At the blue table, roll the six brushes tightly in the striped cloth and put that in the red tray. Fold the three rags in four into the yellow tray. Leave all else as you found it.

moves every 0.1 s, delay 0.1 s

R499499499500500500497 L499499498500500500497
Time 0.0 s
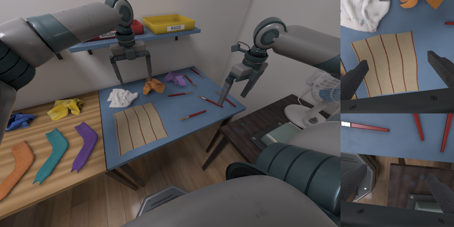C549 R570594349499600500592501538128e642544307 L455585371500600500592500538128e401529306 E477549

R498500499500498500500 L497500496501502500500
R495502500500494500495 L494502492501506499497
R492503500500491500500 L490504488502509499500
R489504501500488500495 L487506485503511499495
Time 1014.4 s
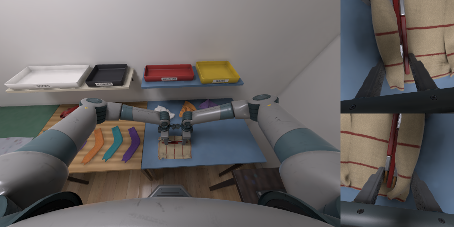C552 R521701340497600497500503600055e594591324 L489701339503600497500497400049e412597326 E500552

R500495500513500500500 L500495500513500500496
R500494499515500500500 L500494499515500500500
R499495499516500500496 L500494499516500500500
R499494499517500500500 L500494498517500500500
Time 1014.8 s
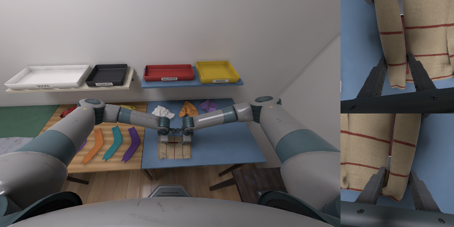C552 R521700340497599514500486599051e596592323 L489700340503599514500514401046e410598325 E500552

R499493498517500500500 L500494498517500500500
R499494497514500501500e502509494 L500495498514500500500e501506497
hold
L500498499
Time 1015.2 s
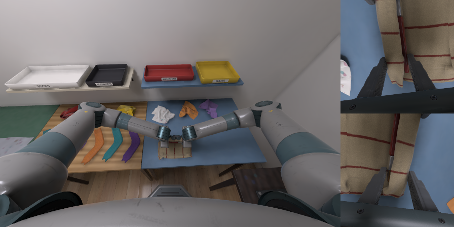C552 R521698340497595532500468595047e598596320 L489698339503595532500532405045e409601323 E500552

R500500500501500500500 L500499499501501500500
hold
hold
hold
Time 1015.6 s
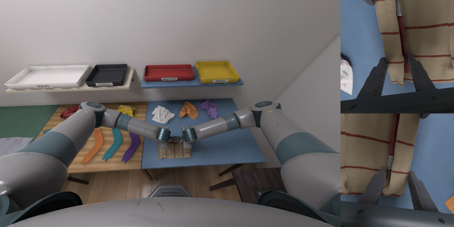C552 R521698340496594534500466594047e598597320 L489698339504594534500534406045e409601323 E500552

R500500500497500500507 L500500500497500500507
R499501501494500500514 L500500502494500500515
R499501503491500500500 L500500503492500500500
R499501503489500500500 L500501503490500500500
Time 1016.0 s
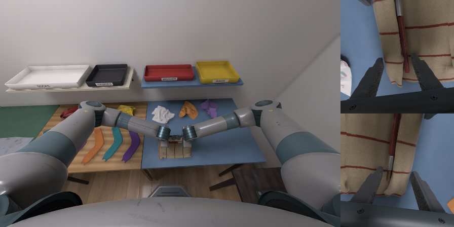C552 R521699340496595530500470596061e598596320 L489698340504595530500530405060e409600324 E500552

R499502503487500500500 L499502502488500500500
R500503501486500500503 L500503502486500500500
R500504500485500499500 L500504500485500500500
R500504500485500499500 L500504500484500500503
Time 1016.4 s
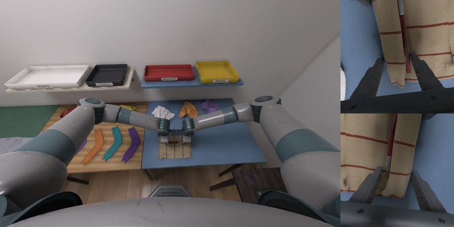C552 R521700341496599514500486599064e596592323 L489700341503599515499515401060e410597325 E500552

R500504499486500500500 L500503499485500500500
R500502499489500500497 L500502500488500499497
R500500499493500500500 L500501499
R499499498497500500497 L500500498497499500497
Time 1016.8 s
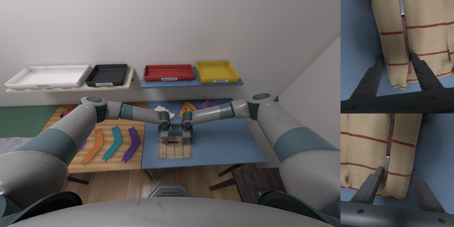C552 R521701341497600497500503600061e593590325 L489701341504600497499497400060e412596326 E500552

R500499497
R500499497500500500497 L500499497500500500497
R500499497
R500499497500500500497 L500499498500500500497
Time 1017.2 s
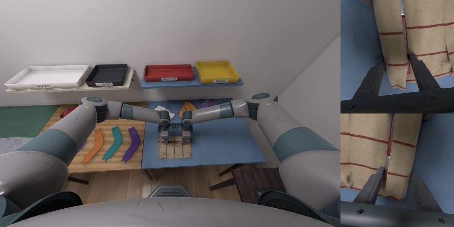C552 R521701341497600496500504600055e593590325 L489701340504600496500496400054e413596326 E500552

R500500497499500500500 L499499498499500500500
R500500498499500500497 L499499498499500500497
R500499498
R500499498499500500497 L500499499499500500497
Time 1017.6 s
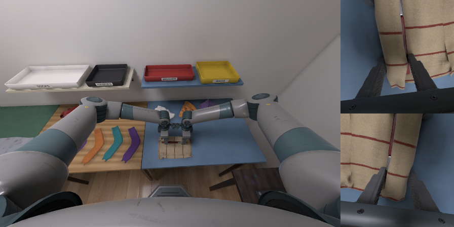C552 R521702340497600495500505600049e593590325 L489701340504600495500495400048e412596326 E500552

hold
R500499500500500500497 L500499499500500500497
R500499500500500500500 L500499499500500500500
L500499500500500500497
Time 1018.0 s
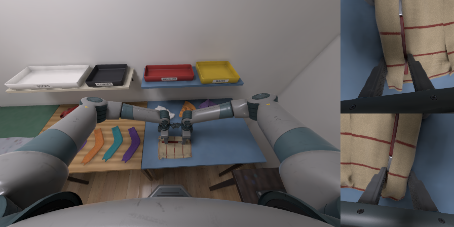C552 R521701340497600494500506600046e593590325 L489701340504600494500494400043e413596326 E500552

hold
L500499500500500500497
hold
hold
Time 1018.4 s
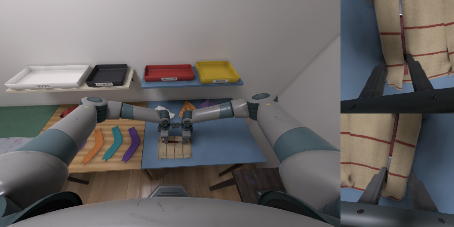C552 R521701340496600494500506600047e593590325 L489701340503600494500494400041e413596326 E500552

hold
hold
hold
hold
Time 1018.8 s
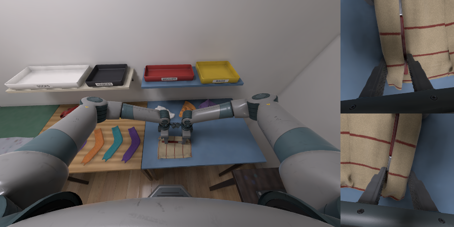C552 R521701340496600494500506600047e593590325 L489701340503600494500494400041e413596326 E500552

hold
hold
hold
hold
hold
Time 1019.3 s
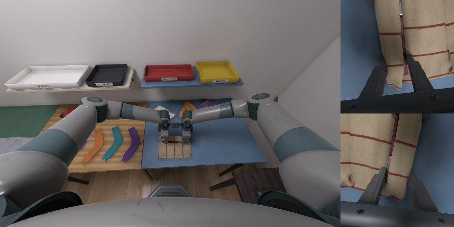C552 R521701340496600494500506600047e593590325 L489701340503600494500494400041e413596326 E500552

hold
hold
R500500499502500500500e498498502 L499500499503500500500
R500500500505500500500 L499500499506500500500e499498501
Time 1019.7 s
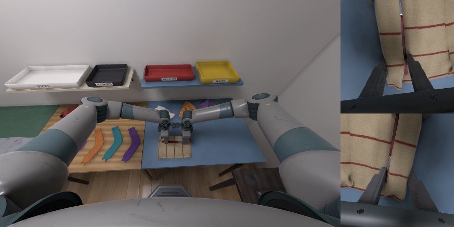C552 R521701340496600494500506600047e593590325 L489701340503600494500494400041e413596326 E500552

R500501500508500500500 L499501499508500500500
R499500499510500500500 L499501500510500500500
R500499498512500500500 L500500499512500500500
R499497498514500500500 L500498499514500500500
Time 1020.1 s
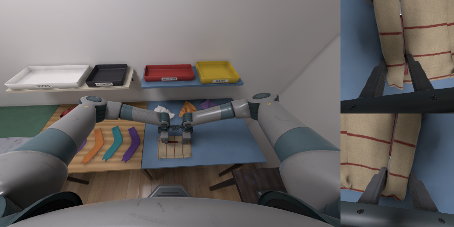C552 R521702341497600502500498600047e594590325 L489701340503600502499502400041e412596327 E500552

R499497498515499500500 L500497498515499500500
R499496498516499500500 L500496498516500500500
R499496498517500500500 L500496498516500500500
R499496498517500501500 L500495498516500500500
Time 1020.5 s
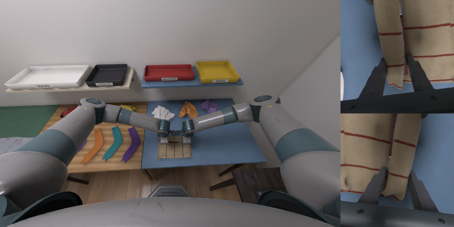C552 R521700341497598519500481598047e596592323 L489700340503598520500520402041e410598325 E500552

R499496498517500501500 L500495498517500500500
R499496497518500501500 L500495498517500500500
R499496497519500500500e499520489 L500495497518500500500e504515492
R499495496520500500500e497521489 L500495497519500500500e506517492
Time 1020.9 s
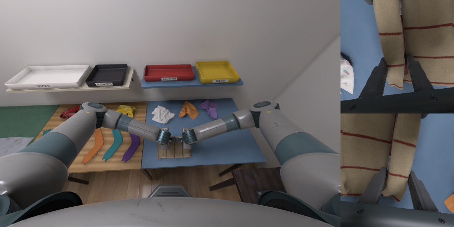C552 R521698340497592539500461592047e597598320 L489699340503592540500540408041e410603323 E500552

R499495496520500501500 L500495497520500499500e507519490
R499496496520500501500 L500495496520500499500e508521489
R499496496519500501500 L500496496519500500500
R499496496518500500500 L500496496518500500500
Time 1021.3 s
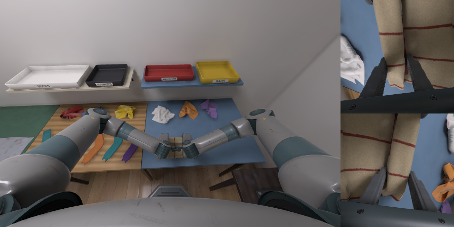C552 R521697339497580560500440580047e597606315 L489697339504580560500560420041e412609320 E500552

R499497496517500500497 L500497497517500500500
R498497496516500500500 L500497497516500500500
R498497496514500501500 L500497496514500500500
R498498496511500501500e497517487 L500498497511500500500e504515489
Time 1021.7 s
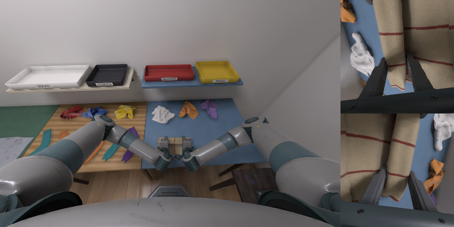C552 R521696338497566575500425566046e594614311 L489696338503565576500576435041e416616316 E500552

R499498497507500501500e500512490
R499499498 L501499499503500500500
hold
hold
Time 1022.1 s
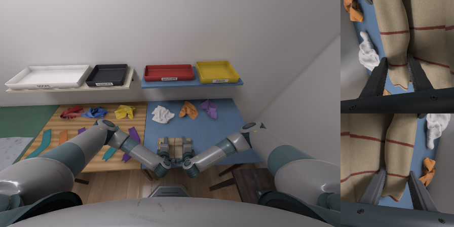C552 R521695337497558582500418558046e594619307 L489696338503557582500582442041e417620313 E500552

hold
R499498500500500500505
R499496501500500500515
R499496501
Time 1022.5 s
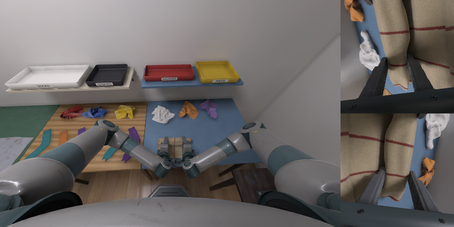C552 R521695337497557582500418557051e594618307 L489696337503557582500582443041e417620312 E500552

R500498500499500500506
R500498501497500500500 L499500499500500500497
R501500500493500500505
R501500499488500500500
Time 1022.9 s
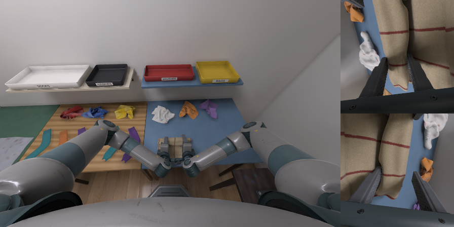C552 R521693338497558581500419558065e594618308 L489696337503557582500582443041e417620313 E500552

R501502498483500500504
R500503497481500500500e508476514
R500503497480500500500
R500503496481500500500
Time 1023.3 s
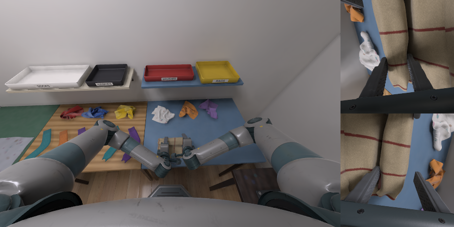C552 R521694338497571570500430572073e597612311 L489696337503557582499582443040e417620312 E500552

R500503496482500500500
R499504496482499500500
R499505497482500500503
R500506497482500500500
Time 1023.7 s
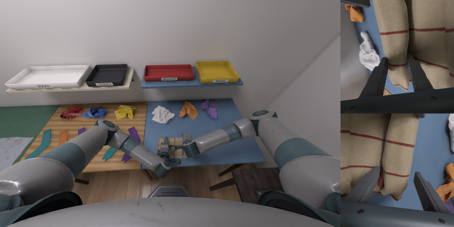C552 R521695337497586552500448586073e599604315 L489696337503557582500582443040e417621312 E500552

R500506497482500500500
R500506496480500499500
R500506497479500499497e494479514
R499507497478500500500e491480514
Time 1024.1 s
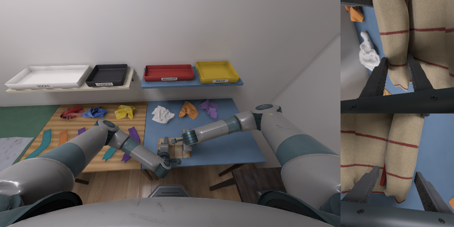C552 R521698336497595530500470595076e599598319 L489696337503557582500582443040e417621312 E500552

R500507498478500500500e490484512
R499505498480500500500
R499503498484500500500
R499502499490500500500
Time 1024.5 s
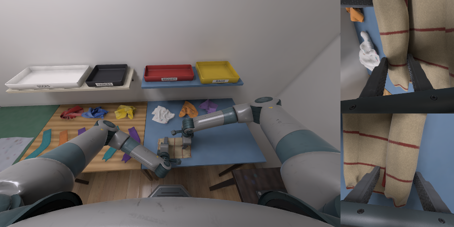C552 R521701335497600504500496600073e596593323 L489696337503557582500582443040e417621312 E500552

R500501499
hold
hold
hold
